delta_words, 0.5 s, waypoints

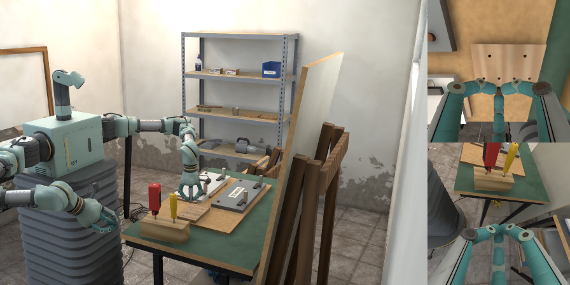R -344 678 1245, 53 67 52, 64 9 -76, 0, tips 0 -5 145, 5 7 148, -8 5 149. L -96 792 1674, 1 100 0, 8 0 -100, 9, tips 0 13 132, 11 -6 132, -11 -6 132. Base. Camera 859, 0 29 96, 100 -1 0

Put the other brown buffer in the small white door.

R away 1t500500500i495496497m507498497 L left 44 down 6 away 126 tipaway 0 close 9t500498499i496502498m504502497 B500500500
